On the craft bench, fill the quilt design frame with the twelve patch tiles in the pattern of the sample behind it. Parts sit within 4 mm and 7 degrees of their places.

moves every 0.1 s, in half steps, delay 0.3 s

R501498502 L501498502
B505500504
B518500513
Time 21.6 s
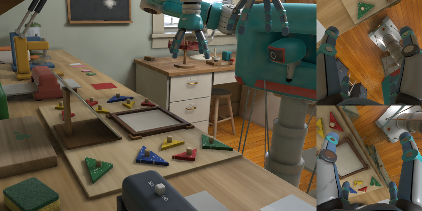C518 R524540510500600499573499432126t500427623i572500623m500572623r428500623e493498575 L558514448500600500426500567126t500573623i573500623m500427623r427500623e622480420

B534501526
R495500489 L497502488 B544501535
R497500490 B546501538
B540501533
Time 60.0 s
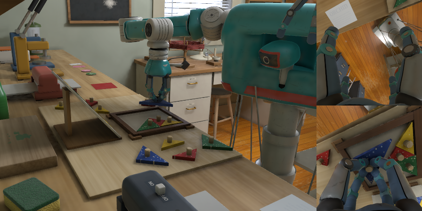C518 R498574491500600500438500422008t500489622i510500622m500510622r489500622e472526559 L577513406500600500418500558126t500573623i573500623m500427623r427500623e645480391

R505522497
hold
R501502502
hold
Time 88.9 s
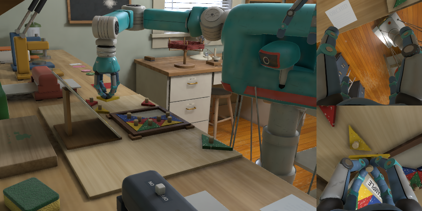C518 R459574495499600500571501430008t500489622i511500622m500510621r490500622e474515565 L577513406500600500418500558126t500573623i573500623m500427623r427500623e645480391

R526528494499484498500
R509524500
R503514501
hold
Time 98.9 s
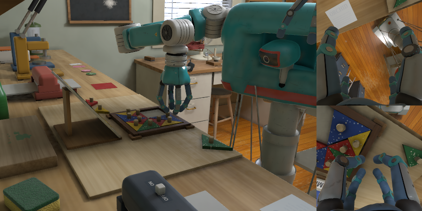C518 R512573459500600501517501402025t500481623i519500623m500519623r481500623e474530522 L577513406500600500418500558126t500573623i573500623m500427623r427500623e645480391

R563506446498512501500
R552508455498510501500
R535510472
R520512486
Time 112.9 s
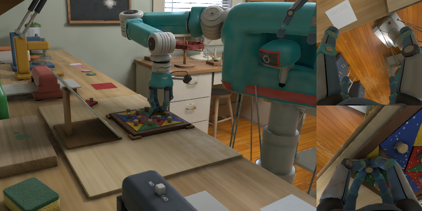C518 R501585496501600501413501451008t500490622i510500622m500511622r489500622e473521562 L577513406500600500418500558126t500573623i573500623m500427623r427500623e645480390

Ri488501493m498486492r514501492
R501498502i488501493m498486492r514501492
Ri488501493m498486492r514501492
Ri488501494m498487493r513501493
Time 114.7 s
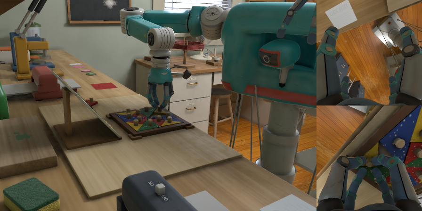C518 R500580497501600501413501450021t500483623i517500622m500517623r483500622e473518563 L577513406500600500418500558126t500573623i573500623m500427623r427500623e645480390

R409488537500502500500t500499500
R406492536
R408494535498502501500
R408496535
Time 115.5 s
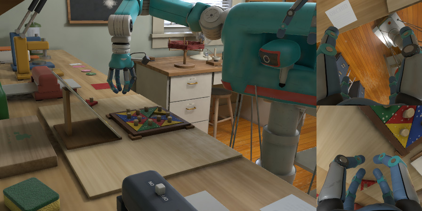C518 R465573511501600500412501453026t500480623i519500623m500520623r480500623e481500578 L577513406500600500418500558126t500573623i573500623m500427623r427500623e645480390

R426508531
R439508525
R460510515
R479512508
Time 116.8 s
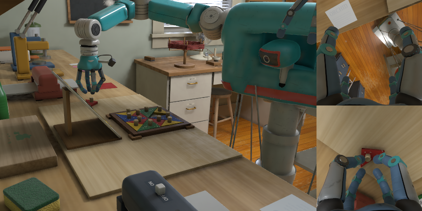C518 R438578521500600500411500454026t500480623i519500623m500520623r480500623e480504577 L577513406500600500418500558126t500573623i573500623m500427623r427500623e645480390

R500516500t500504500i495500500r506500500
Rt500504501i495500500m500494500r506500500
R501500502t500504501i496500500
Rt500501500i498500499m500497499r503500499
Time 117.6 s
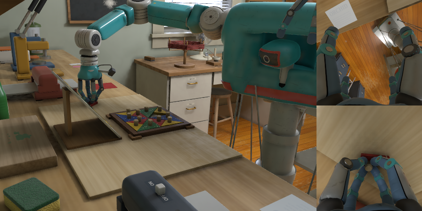C518 R437586522500600500411500454013t500486624i512500623m500512624r488500624e479508576 L577513406500600500418500558126t500573623i573500623m500427623r427500623e645480390

R535436485500474500500i489500494m500490495
R560452469500450500500r512500494
R585478455500430500500t500508496i488500493m500490494r512500493
R597492452500422500500
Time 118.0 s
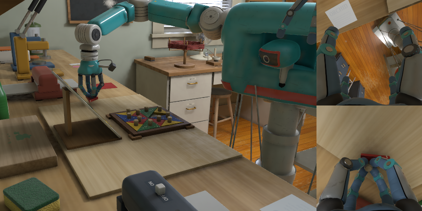C518 R439580521500600500412500452008t500487623i511500622m500509622r489500623e480505577 L577513406500600500418500558126t500573623i573500623m500427623r427500623e645480390

R599494448499420498500
R599494448499420498500e487518482
R597496449500420500500e483522473
R596498450500422500500
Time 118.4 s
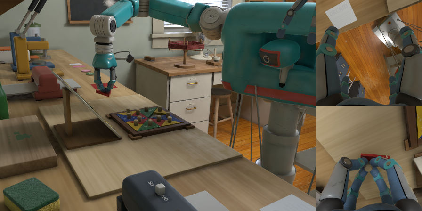C518 R455574512500600500443500418008t500487622i510500622m500509622r489500623e480502578 L577513406500600500418500558126t500573623i573500623m500427623r427500623e645480390

R597502449500422500500
R597502452499422498500
R591504454499426498500
R573516463500440500500
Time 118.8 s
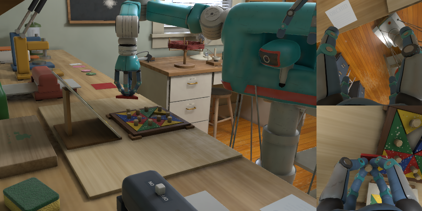C518 R476573501500600500499500400008t500487622i510500622m500509622r489500623e477507572 L577513406500600500418500558126t500573623i573500623m500427623r427500623e645480390

R551526473500458500500
R527528487500480500500
R510524497500494500500
R503514501
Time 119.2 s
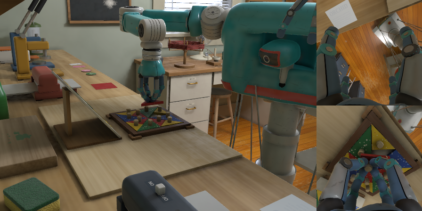C518 R494576490500600500550500413008t500487622i510500622m500509622r489500623e472518559 L577513406500600500418500558126t500573623i573500623m500427623r427500623e645480390

hold
hold
Ri488499494r513499493
Ri488499494r513499493
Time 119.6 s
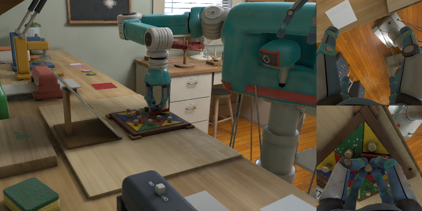C518 R498581488500600501558500419008t500487622i510500622m500509622r489500623e472523555 L577513406500600500418500558126t500573623i573500623m500427623r427500623e645480390

R503502501499502503500i488499494r513499493
R504506498i488499493r513499493
R504508498499502503500i488499493r513499493
R502508499i488498493r513498493
R501510502i488498493m500490495r513498493
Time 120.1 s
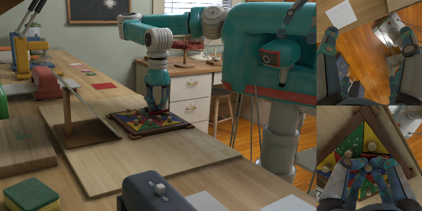C518 R498581488499600500557501418008t500487622i511500622m500509622r489500623e472523555 L577513406500600500418500558126t500573623i573500623m500427623r427500623e645480390

R501510502i488498493r513498493
R501508502i488498493r513498493
R501506502i488498493r513498493
R501504502i488498493r513498493
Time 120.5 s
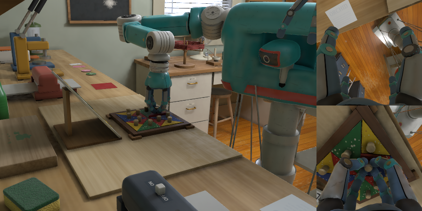C518 R498584488498600500557501418008t500487622i510500622m500509622r489500623e472525555 L577513406500600500418500558126t500573623i573500623m500427623r427500623e645480390

R501498502t500509495i486498492m500488493r514498492
Ri486498492r514498492
Ri486498492r514498492
Ri486498492r514498492
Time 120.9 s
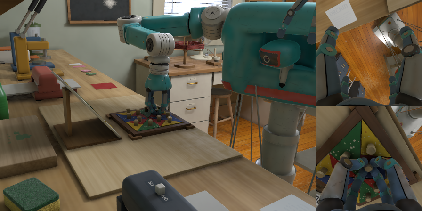C518 R498585488498600500557501418008t500487622i510500622m500509622r489500622e472525555 L577513406500600500418500558126t500573623i573500623m500427623r427500623e645480390

Ri486498492r514498492
Ri486498492r514498492
Rt500508496i488498493m500490494r512498493
R500496500i488498493r512498493
Rt500505498i492499496m500494497r508499496
R502498499t500501500i499500500m500499500r501500500
R502500499t500499500i501500500m500501500r499500500
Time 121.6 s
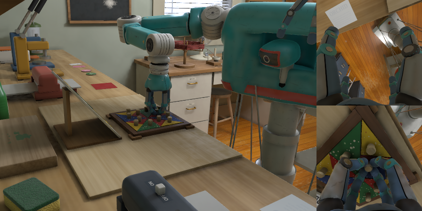C518 R498585488498600500557501418008t500487622i510500622m500509622r490500622e472525555 L577513406500600500418500558126t500573623i573500623m500427623r427500623e645480390

R501498502t500498500i502500500m500502500r498500500
R501496502t500497499i503500499m500503499r497500499
Rm500503500
R500490500i502500500r498500500
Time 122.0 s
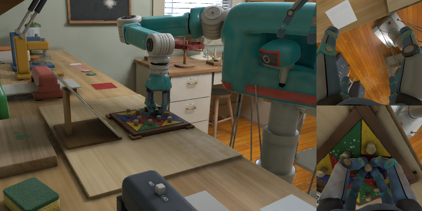C518 R498585488498600500557501418010t500486623i512500623m500510622r488500623e472525554 L577513406500600500418500558126t500573623i573500623m500427623r427500623e645480390

R501478502t500499501i503500501m500505501r497500501
R501458502t500493501i509500501m500510501r491500501
R499434503t500490501i512500501m500513501r488500501
R496416502
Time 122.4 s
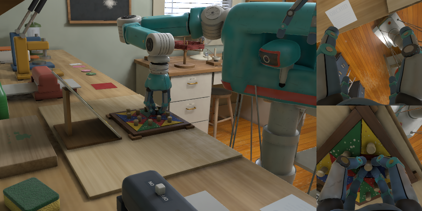C518 R498584488498600500557501418016t500484622i514500622m500513622r486500622e472525554 L577513406500600500418500558126t500573623i573500623m500427623r427500623e645480390

R491406504
R487402504501500497500
R487402504
R487408504
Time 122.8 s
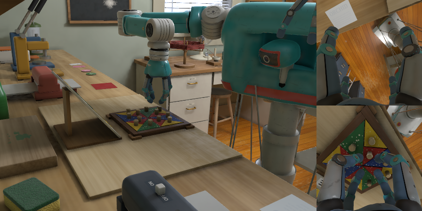C518 R497572488498600500556501417035t500475623i524500623m500524623r476500623e471518555 L577513406500600500418500558126t500573623i573500623m500427623r427500623e645480390

R488422503
R493440503
R495458503
R496474502
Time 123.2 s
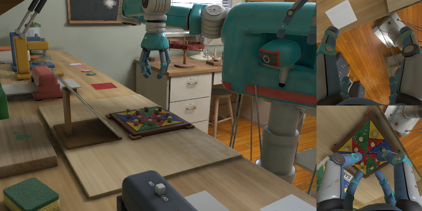C518 R495551489499600500556500417040t500473623i526500623m500526623r474500623e472509556 L577513406500600500418500558126t500573623i573500623m500427623r427500623e645480390

hold
hold
hold
hold
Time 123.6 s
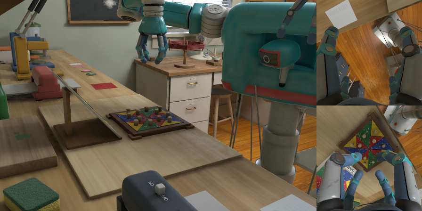C518 R493542489500600500556500417040t500473623i527500623m500526623r473500623e472505556 L577513406500600500418500558126t500573623i573500623m500427623r427500623e645480390

hold
hold
R501500502
hold
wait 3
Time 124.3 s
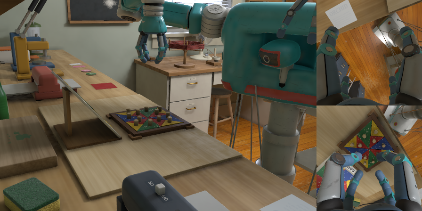C518 R493542489500600500556500417040t500473623i527500623m500526623r473500623e472505556 L577513406500600500418500558126t500573623i573500623m500427623r427500623e645480390

hold
hold
hold
hold
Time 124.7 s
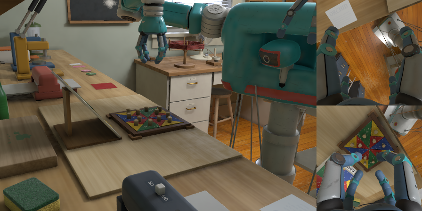C518 R493542489500600500556500417040t500473623i527500623m500526623r473500623e472505556 L577513406500600500418500558126t500573623i573500623m500427623r427500623e645480390

hold
hold
hold
hold
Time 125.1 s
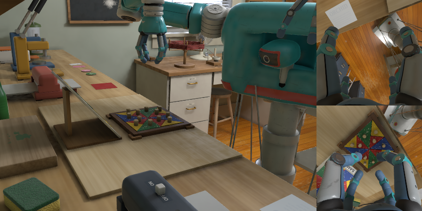C518 R493542489500600500556500417040t500473623i527500623m500526623r473500623e472505556 L577513406500600500418500558126t500573623i573500623m500427623r427500623e645480390

done
